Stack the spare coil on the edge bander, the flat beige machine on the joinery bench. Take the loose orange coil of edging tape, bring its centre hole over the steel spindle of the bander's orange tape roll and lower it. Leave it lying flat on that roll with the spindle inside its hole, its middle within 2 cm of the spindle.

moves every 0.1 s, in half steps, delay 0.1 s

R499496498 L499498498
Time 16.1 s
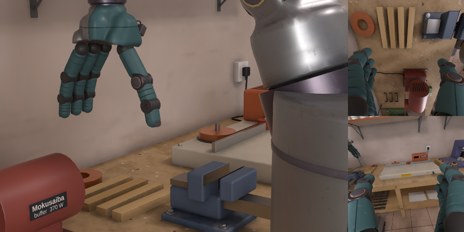C512 R713550575424507564565510576202t500381732i537616735m500616735r463616735e739468447 L466555541501600500580500440202t500620732i537383734m500383734r463383734e509375499

Li500497499r500497499
Li500483493r500483493
Li500472487r500472487
Li500464478r500464478
Li500474482r500474482
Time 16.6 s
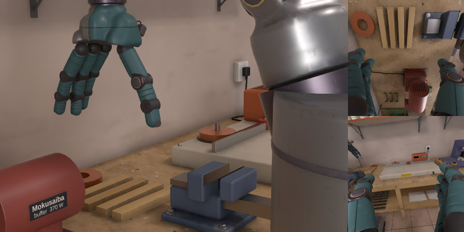C512 R713550575424507564565510576202t500381732i537616735m500616735r463616735e739468447 L466556541500600500580500440202t500620732i537361725m500383734r463361725e509375499

Li500481485r500481485
hold
hold
L500500500500498500500t500499500m500501500
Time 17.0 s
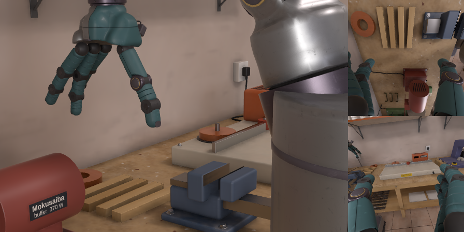C512 R713550575424507564565510576202t500381732i537616735m500616735r463616735e739468447 L466556541500600500580500440202t500620732i537337707m500383734r463337707e509375499

L500512508501490502500t500494500m500506500
L499528520501482504500t500489500m500512500
R500498498 L497540530502474507500t500489500m500512500
L497546538504468509500t500491500m500511500
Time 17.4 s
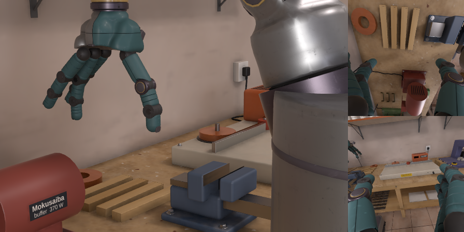C512 R713550575424507564565510576202t500381732i537616735m500616735r463616735e739468447 L466560543498600500585501448189t500611732i537336707m500393735r463336707e508377503

L496548542505466512500t500493500m500511500
L495546544505466512500t500494500m500504500
L493540544507466512500t500494499m500504499
L491536543507466512500t500493499m500503500
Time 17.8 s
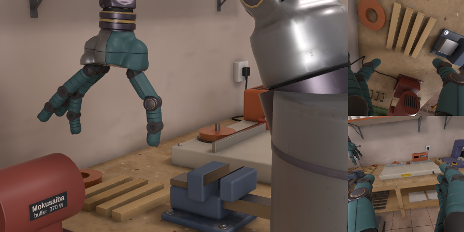C512 R713550575424507564565510576202t500381732i537616735m500616735r463616735e739468447 L465569551492600500595508469171t500603733i537336706m500404735r463336707e503382515

L490530541510466511500t500498501i500502502m500511501r500502502
L488528538510466511500t500502500i500499500m500502500r500499500
R499496498 L487526536510466511500t500498500e524526568
L484524537512466511500t500493501i500503502m500508501r500503502
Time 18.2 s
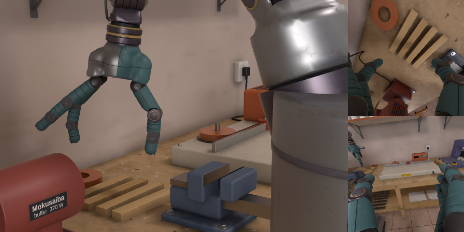C512 R713550575424507564565510576202t500381732i537616735m500616735r463616735e739468447 L462578561483599502599517498161t500600733i537336706m500410735r463336706e504388528

L482522539514466512500t500498500i500501500m500498500r500501500
L480520540514466510500t500499499i500499499r500499499
L478518540516466510500
L476518537518468511500
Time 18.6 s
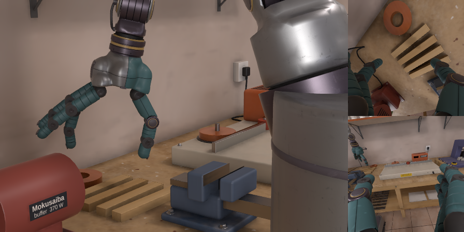C512 R713550575424507564565510576202t500381732i537616735m500616735r463616735e739468447 L458583570476597504594522526159t500596732i537336706m500409735r463336706e510394542

L474518537520472511500
L472520538520474511500
L468520537522476510500
L466522539524478510500
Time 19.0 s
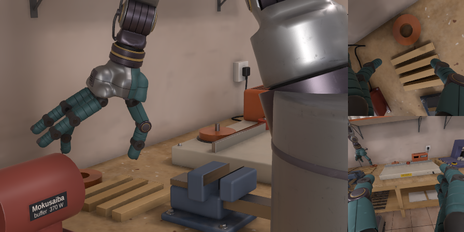C512 R713550575424507564565510576202t500381732i537616735m500616735r463616735e739468447 L453588579469594511584522549159t500596732i537336706m500408735r463336706e517401555

L464524538527480509500e522554559
L461526540529484509500e515560557
L459528539529488507500e498562551
L458530537531488508500e486566548
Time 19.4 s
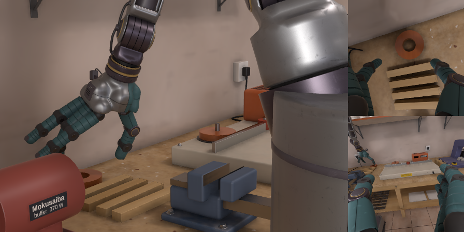C512 R713550575424507564565510576202t500381732i537616735m500616735r463616735e739468447 L445593588461589523575516564159t500596732i537336706m500408735r463336706e520412565

L461528533530490505500e477564542
L464526528528492505500e475562535
L472520522524494504500
L480514514520496503500
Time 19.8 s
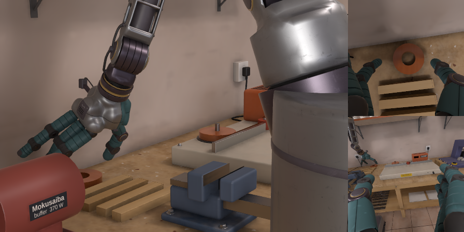C512 R713550575424507564565510576202t500381732i537616735m500616735r463616735e739468447 L436600596456582536569505572159t500596732i537336706m500408735r463336706e514424573

L488504507
L494500499506500501500
hold
hold
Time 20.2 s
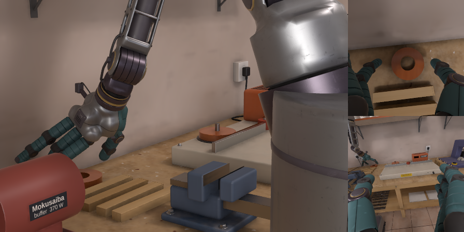C512 R713550575424507564565510576202t500381732i537616735m500616735r463616735e739468447 L434601598455579542568501573159t500596732i537336706m500408735r463336706e511430575

hold
hold
L499494496
L499492496
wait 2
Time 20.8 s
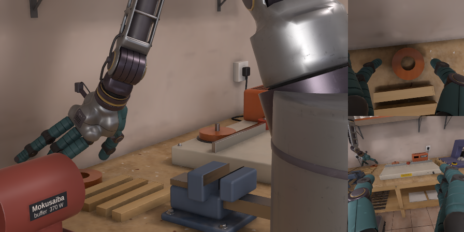C512 R713550575424507564564510576202t500381732i537616735m500616735r463616735e739468447 L434601598455579542568501573159t500596732i537336706m500408735r463336706e511430575

hold
L501514502t500495500m500503500
L504532507t500494500m500504500
L504542507m500504500
L505538505m500504500
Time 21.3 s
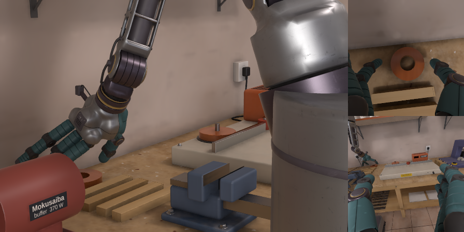C512 R713550575424507564565510576202t500381732i537616735m500616735r463616735e739468447 L434604599455579542568501573154t500592732i537336706m500410735r463336706e510433577

R501496496 L504528501t500498500m500504500e511536521
L502516500500500500500t500498500m500504500
L502506499t500497500
Lt500499500i500501501m500504500r500501501
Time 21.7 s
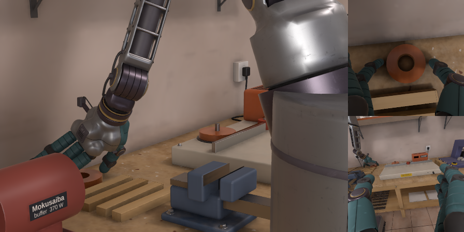C512 R713550575424507564565510576202t500381732i537616735m500616735r463616735e739468447 L435612600455579542568501573147t500590732i537336706m500414735r463336706e511440581

L501496496t500492501i500507506m500514501r500507506
Lt500499500i500501500m500502500r500501500
Lt500499500i500498498m500496500r500498498
hold
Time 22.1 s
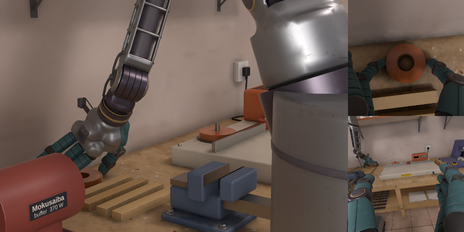C512 R713550575424507564565510576202t500381732i537616735m500616735r463616735e739468447 L435612600455579542568501573134t500585732i537340710m500423735r463340710e511441581

Lt500496500m500507500
Lt500490500m500511500
Lt500488500m500511500
Lt500490500m500498500
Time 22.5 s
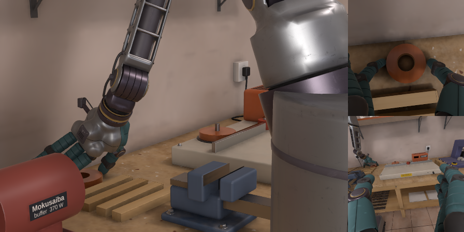C512 R713550575424507564565510576202t500381732i537616735m500616735r463616735e739468447 L435612600455579542568501573134t500584732i537335706m500422735r463335706e511441581

Lt500501500i500502502m500506499r500502502
Lt500494501i500508507m500521499r500508507
Lt500485500i500510508m500535497r500510508
Lt500480500i500510508m500534497r500510508
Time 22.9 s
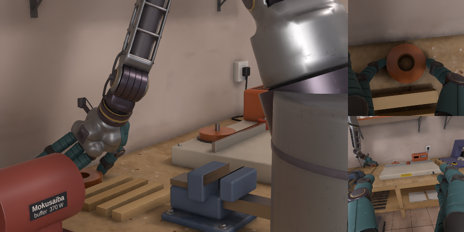C512 R713550575424507564565510576202t500381732i537616735m500616735r463616735e739468447 L435612600455579542568501573126t500579732i537337707m500425734r463337707e511441581

L502490499t500474498i500510508m500536495r500510508
L508476502i500510507r500510507
L513458507i500511507r500511507
L520440511t500476499i500511507r500511507
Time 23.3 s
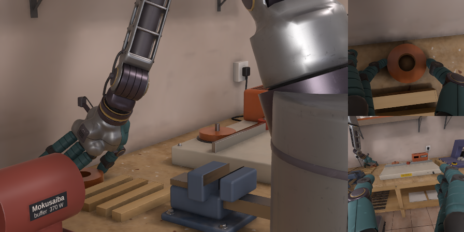C512 R713550575424507564565510576202t500381732i537616735m500616735r463616735e739468447 L435610600455579542568501573123t500579732i537351719m500428735r463351719e512439580

L531426516i500511506m500537495r500511506e541430475
L546414524i500511506r500511506e555418469
L556412533i500511506r500511506e566418465
L565420537i500510505r500510505
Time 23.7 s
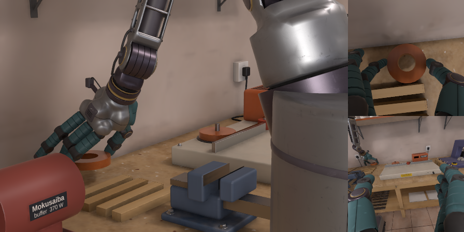C512 R713550575424507564565510576202t500381732i537616735m500616735r463616735e739468447 L442596604455579542568500573123t500579732i537365727m500428735r463365727e519424574

L574432543
L581444547501502502500
L586458551501506502500
L590472553501510502500e585488497
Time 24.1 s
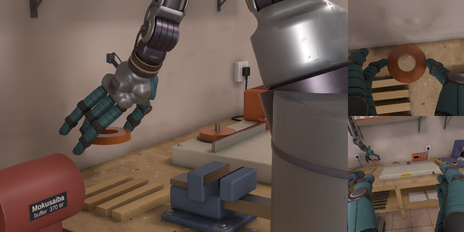C512 R713550575424507564565510576202t500381732i537616735m500616735r463616735e739468447 L457582612455579541569501573123t500579732i537375732m500428735r463375732e533410567

L592484554502512500500e582500502
L594492554502512500500
L592498552502512500500
L592500552502512500500
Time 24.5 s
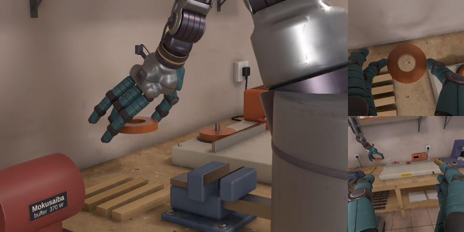C512 R713550575424507564565510576202t500381732i537616735m500616735r463616735e739468447 L476579624458579545574501568123t500580732i537375732m500428735r463375732e548407565

L593500550500512500500
L594500552502512500500e576516503
L594500552502514500500e574518502
L593500550502514500500e570518499
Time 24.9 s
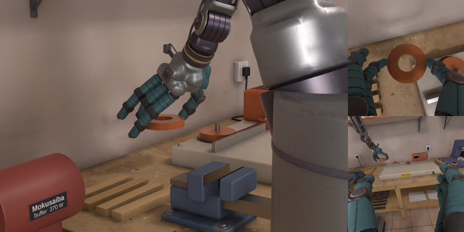C512 R713550575424507564565510576202t500381732i537616735m500616735r463616735e739468447 L496580636462579548579501561123t500580732i537375732m500428735r463375732e563409566

L592498552502514499500e565518498
L590500552500512498500e563520497
L590500553500512498500e559520496
L590500552500512500500e557522496
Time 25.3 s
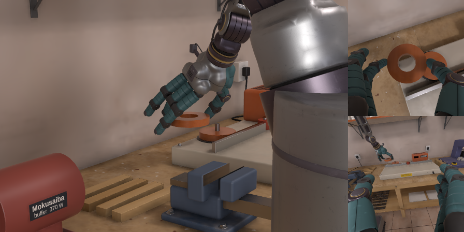C512 R713550575424507564565510576202t500381732i537616735m500616735r463616735e739468447 L515581647466579551584501554123t500580732i537375732m500428735r463375732e577413565

L583500546502512500500e550522496
L573498539502510499500
L553498528502508499500
L536496521502506499500
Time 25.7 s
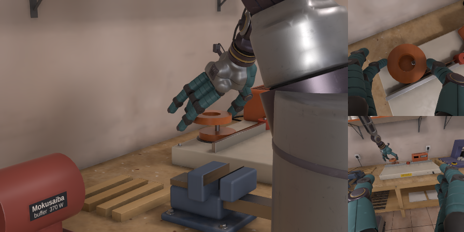C512 R714550575424507564565510576202t500381732i537616735m500616735r463616735e739468447 L533581657470579553588501548123t500580732i537375732m500428735r463375732e588417563

L520498509
hold
hold
hold
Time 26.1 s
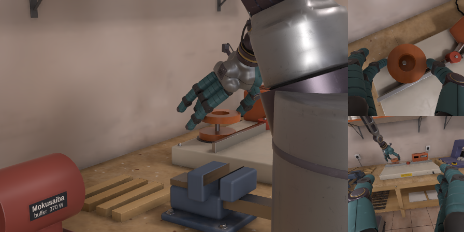C512 R714550575424507564565510576202t500381732i537616735m500616735r463616735e739468447 L539582661471579554589501546123t500580732i537375732m500428735r463375732e592418563

hold
L498494500500502500500
hold
L496496499
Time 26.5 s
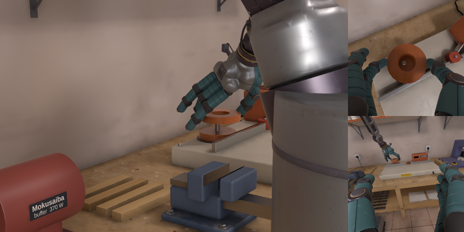C512 R713550575424507564565510576202t500381732i537616735m500616735r463616735e739468447 L539581661472579555589501545123t500580732i537375732m500428735r463375732e591418563

hold
hold
hold
L493502496
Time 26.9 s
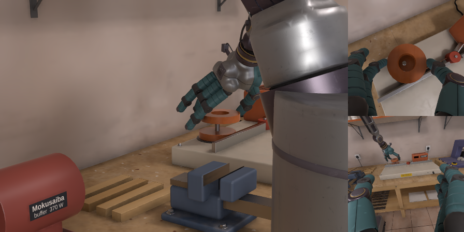C512 R713550575424507564564510576202t500381732i537616735m500616735r463616735e739468447 L539581661472579555589501545123t500580732i537375732m500428735r463375732e590417563

L489510495
L487518493
L491522494
L495522495
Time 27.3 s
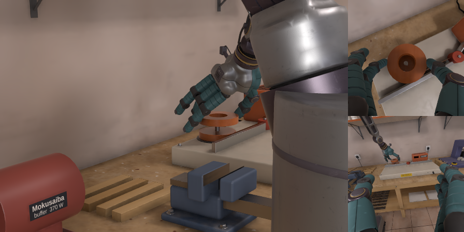C512 R713550575424507564565510576202t500381732i537616735m500616735r463616735e739468447 L537584660472579555589501545123t500580732i537375732m500428735r463375732e589419565

L497520497
L499514498
L499512498
L499506498
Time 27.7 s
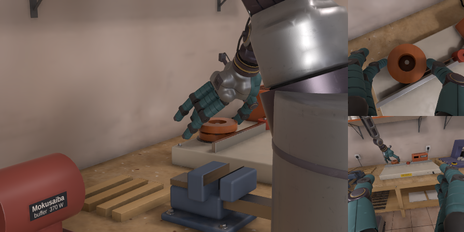C512 R713550575424507564565510576202t500381732i537616735m500616735r463616735e739468447 L536589660472579555589501545123t500580732i537375732m500428735r463375732e588423568

L499504498
hold
hold
Lt500481500m500527498
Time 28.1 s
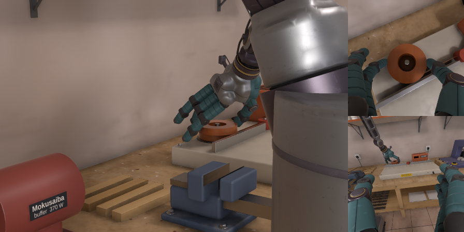C512 R713550575424507564565510576202t500381732i537616735m500616735r463616735e739468447 L536591660471579555589501545123t500580732i537375732m500428735r463375732e588424569

L499496498t500494500m500509500
Lt500501500m500499500
L498494500t500501500m500499500
Lt500502500m500499500
L500490498t500502500m500499500
L500482498t500508501i500493497m500493500r500493497
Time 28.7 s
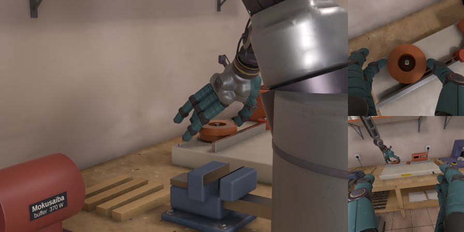C512 R713550575424507564564510576202t500381732i537616735m500616735r463616735e739468447 L536590660472579555589501545128t500582732i537375732m500426735r463375732e588423569

L499470498t500519501i500479489m500480500r500479489
L499454496t500520501i500474485m500474500r500474485
L502442492t500520499i500477485m500481499r500477485
L508428484t500512499i500482486m500492499r500482486e524458454
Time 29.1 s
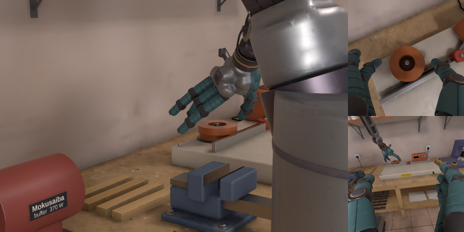C512 R713550575424507564564510576202t500381732i537616735m500616735r463616735e739468447 L537583659472579555589501545169t500601733i537352720m500403735r463352720e587419566

L514422468t500505499i500488490r500488490e533452442
L521422456t500500499r500492494e539452434
L526432445t500497499i500496497e544458431
L527444443t500497500e548468434
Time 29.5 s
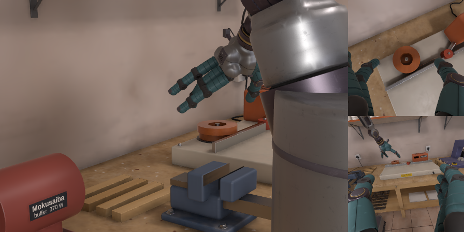C512 R713550575423507564564510576202t500381732i537616735m500616735r463616735e739468447 L540568652473579555590500544180t500608732i537338708m500399734r463337707e589407554

L525454449t500497500e547476437
L521464458t500497500e544486449
L514472468e538492462
L508484484500498502500r500500499e528500480
